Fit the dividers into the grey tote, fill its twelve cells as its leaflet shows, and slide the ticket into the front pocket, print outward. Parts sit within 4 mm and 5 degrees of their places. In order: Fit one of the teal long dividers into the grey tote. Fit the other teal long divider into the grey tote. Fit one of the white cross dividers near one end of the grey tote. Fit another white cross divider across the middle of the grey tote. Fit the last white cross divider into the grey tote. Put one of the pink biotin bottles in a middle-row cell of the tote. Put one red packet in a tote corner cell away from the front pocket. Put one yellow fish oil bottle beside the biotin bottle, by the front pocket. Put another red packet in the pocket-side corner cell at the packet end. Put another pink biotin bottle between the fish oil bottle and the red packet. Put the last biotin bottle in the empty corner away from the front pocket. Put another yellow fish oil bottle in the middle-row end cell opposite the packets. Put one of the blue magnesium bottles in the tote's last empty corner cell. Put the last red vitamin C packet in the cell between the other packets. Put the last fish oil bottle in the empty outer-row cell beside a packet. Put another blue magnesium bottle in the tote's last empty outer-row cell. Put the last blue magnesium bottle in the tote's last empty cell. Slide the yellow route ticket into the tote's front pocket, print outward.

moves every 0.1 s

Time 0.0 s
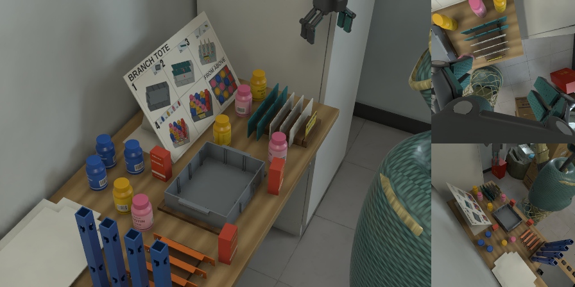C543 R573713595499600500588501548112e690648570

R500500500500500500490
R495506501500503500500
R487515502500509500479
R478524503500514500500
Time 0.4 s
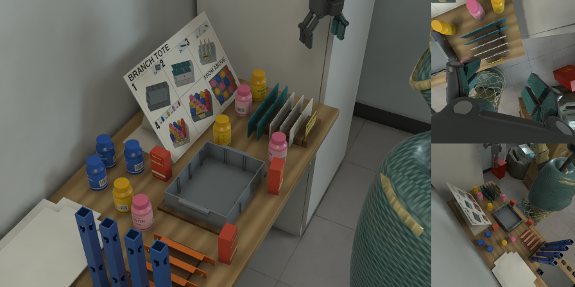C543 R569718596499600500592501540086e687647570

R473529504500517500480e470497503
R472531505500518500500e467498504
R472532505501518500482e465499504
R472532505501518500500
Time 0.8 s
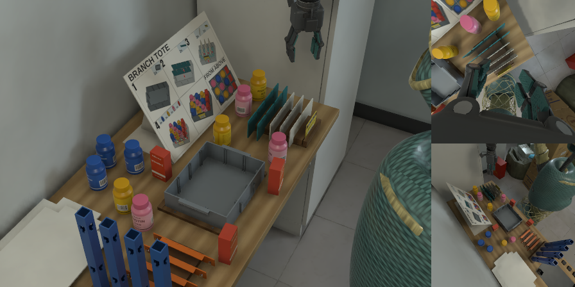C543 R557731598500600501599500515057e673646571

R472532504500519500482
R472532505500519501500
R472532505501519501482e463503502
R472532505501519501500e463505502
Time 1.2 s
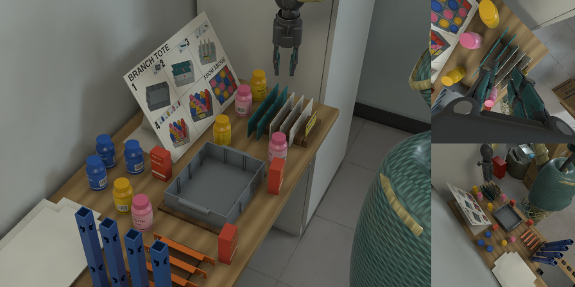C543 R545745600500600501599500486027e656647572

R472532505500518500487e462506501
R474532504500518500500e463507500
R477534504501518501500e466508500
R484530503501515501500e473507500
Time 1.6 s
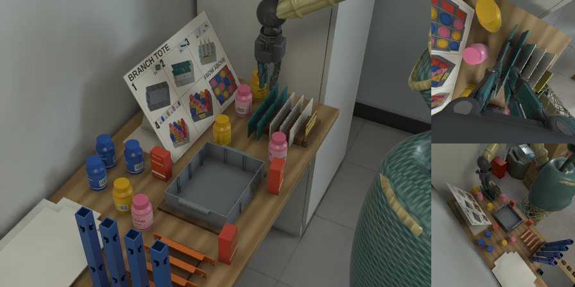C543 R534760602500600501592500461017e640650572

R491524501500512500500e482505500
R497517500500507500500e490503501
R499511500501503501500e496502501
R500506500
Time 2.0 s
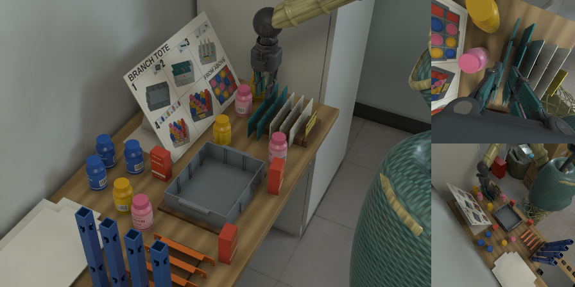C543 R533767602500600501588501453017e634652572

hold
hold
R500502500
R500515500
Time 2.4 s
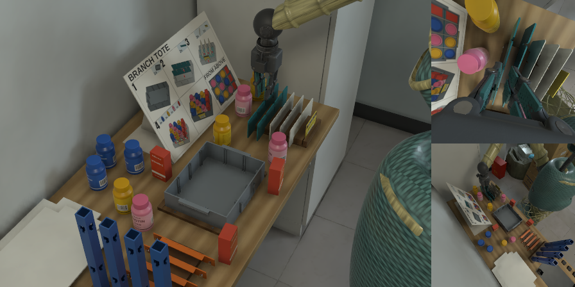C543 R533768603499600501588501453017e634652573

R500527501500499501500
R500531501
R500526501e493511508
R500515499
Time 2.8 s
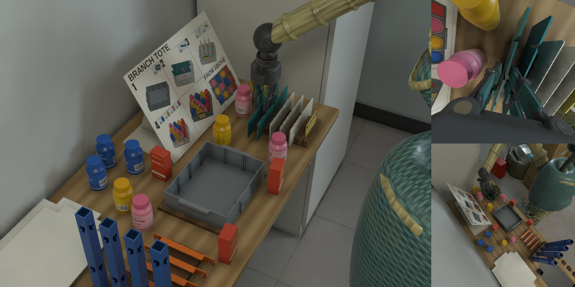C543 R532780603499600501589501454017e631656575

hold
hold
R500499500500500500482
hold
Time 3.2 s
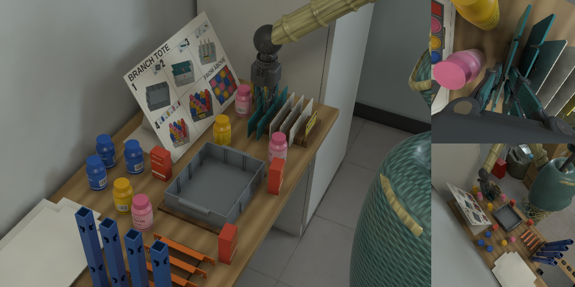C543 R533780603499600501589501454009e630657576

hold
hold
hold
hold
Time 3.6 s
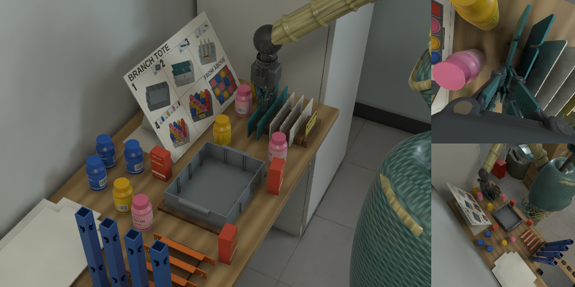C543 R533780603499600501588501453002e630657576

R499484500
R499467500
R499453500e516484490
R500449499e518484490
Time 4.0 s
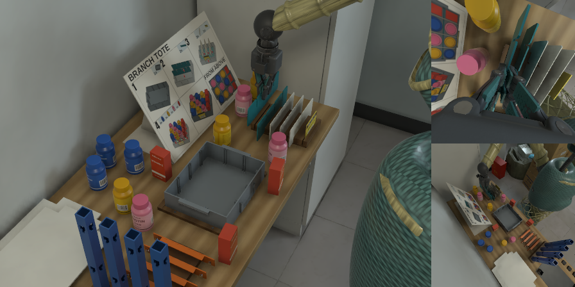C543 R532765603498600501589502454002e634652573

R499447498e515484488
R496449493e510485486
R488460480e499486483
R480474466e488488480
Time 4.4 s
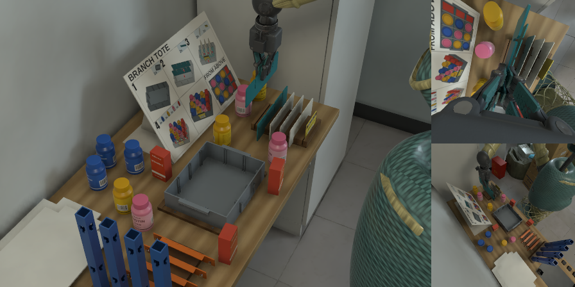C543 R529746597498600501589502453002e639646567

R475490457e480490480
R473498454500500499500e476492481
R473502454e475494481
R473502453e476496480
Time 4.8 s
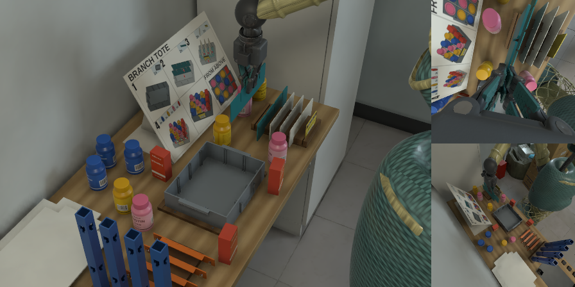C543 R518745577500600501589501453002e629642558

R474502453e476496480
R474501453e476496479
R473501454e475498479
R473502454e474499479
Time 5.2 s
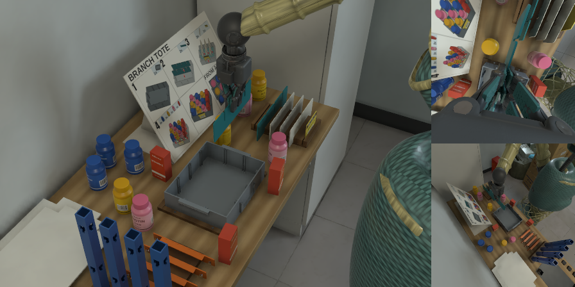C543 R506746557500600501589501453002e618640548

R473502454e474500478
R474502454500501500500e474500477
R474502453e474502477
R474505455
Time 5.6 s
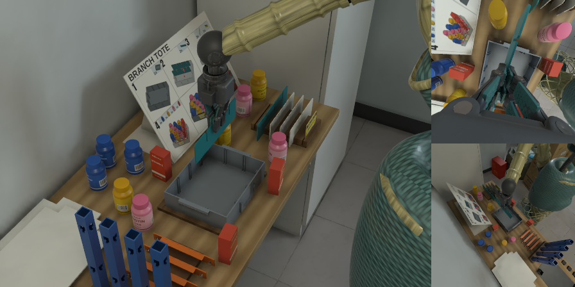C543 R495747537500600501588501453002e606640538

R478518462
R484529472e475511490
R491532485e482515506
R497527495e490515517
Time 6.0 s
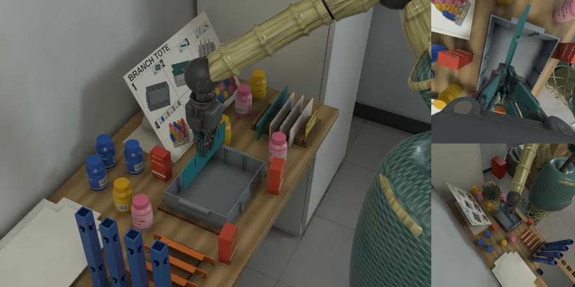C543 R489758526500600501588500453002e596645533

R500517500e495510515
R501509500
R501504499
hold
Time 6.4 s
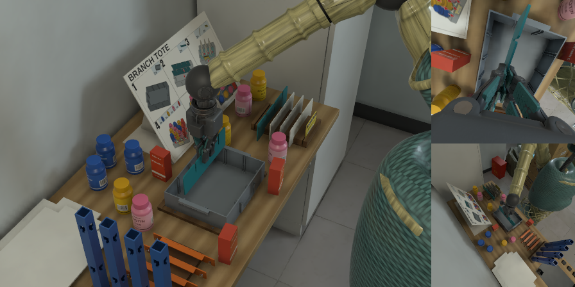C543 R489762526500600501588501453002e594647537

R500500501
hold
hold
hold
R500505500
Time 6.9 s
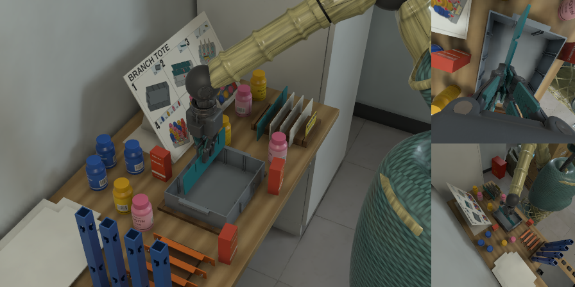C543 R489762526500600501588501453002e594647537

R501512500500499501500
R501519500
R500522500e492509505
R500528500e491517517
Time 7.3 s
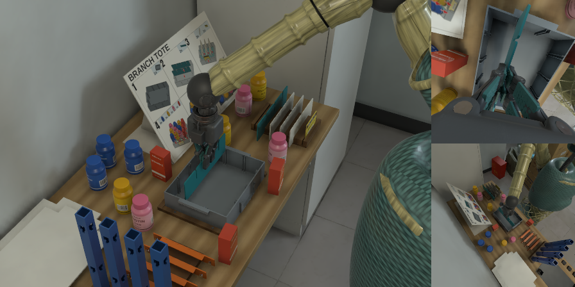C543 R489770526499600501589501454002e592650538

R500532500e490519519
R500526500e491514510
R500517499500500500511e493508503
R500508499
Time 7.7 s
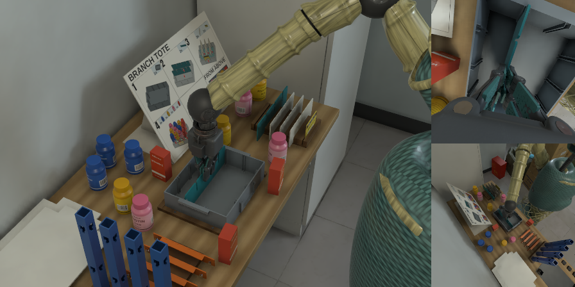C543 R489781526499600501589501453008e588656543

hold
hold
hold
hold
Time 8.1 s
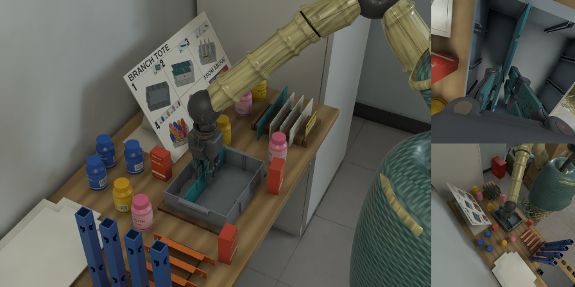C543 R489781526499600501589501453017e588656543

hold
R502484502
R506469508
R516468522e528486513
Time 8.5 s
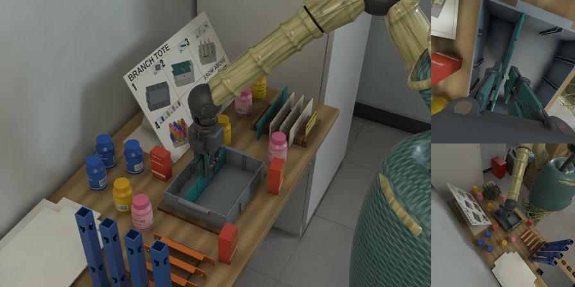C543 R490775528499600501588501453017e591653543

R526478536e534489523
R531487545e536492526
R532491545e536494525
R532493545e535496524
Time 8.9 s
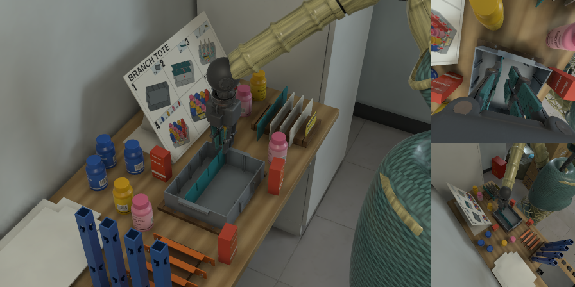C543 R502768545499600501588502453017e606649553

R532493546e535497522
R532493546e535498521
R532493545e535499521
R532493545e535500520
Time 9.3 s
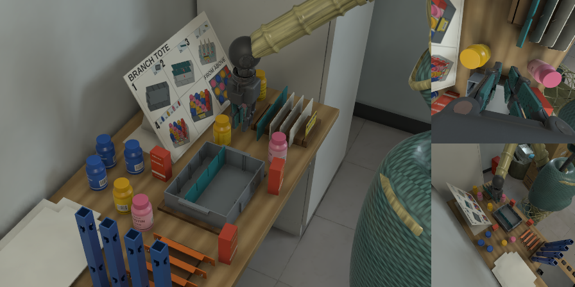C543 R516765565499600501589502453017e622649563

R532493545e535502518
R532493546e535503517
R532493545e534503517
R531496545e532504516
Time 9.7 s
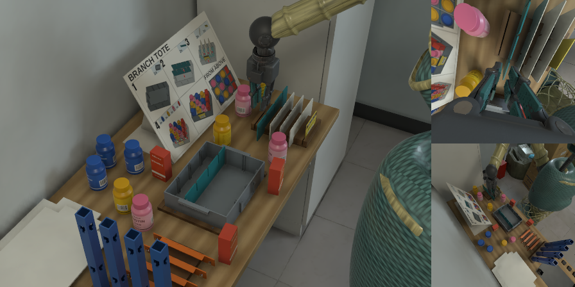C543 R530762585499600501588502453017e637650571

R529500542e528506514
R521509530
R512515517
R504514507
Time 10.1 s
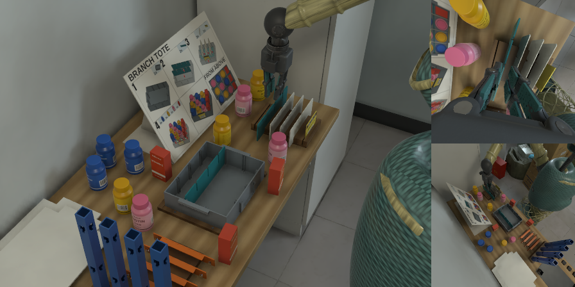C543 R540765599499600501588501453017e645653577

R500509501
R500505499
hold
hold
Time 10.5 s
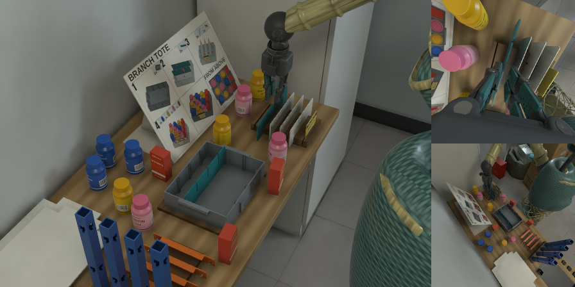C543 R540768600499600501588501453017e644654577

hold
R499512498e497505505
R498525496
R498530497
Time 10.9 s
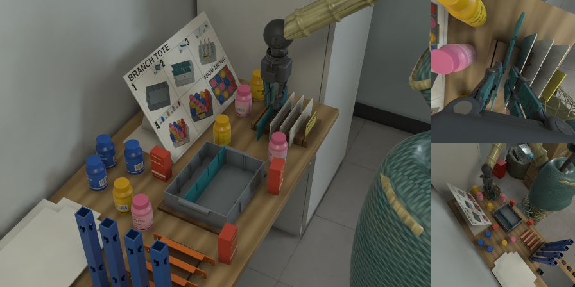C543 R539775599499600501589501453017e642655579

R499524499
R500513500
R500504500
hold
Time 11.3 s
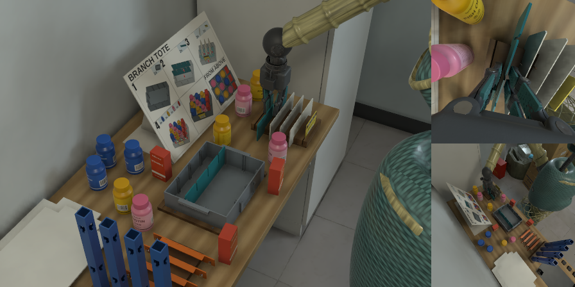C543 R539780599499600501588501453017e639657580

R500499499500500500483
hold
R500500500
hold
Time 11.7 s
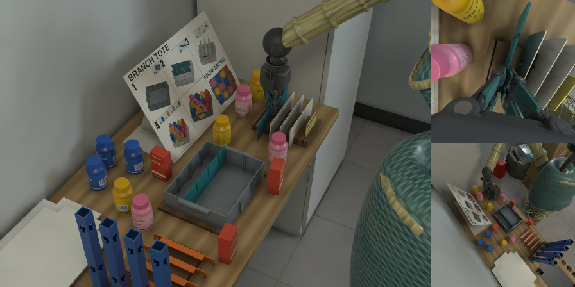C543 R539780599499600501588501453002e639657580

R500500500
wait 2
R500484499e509497499
R498468497
R493458486
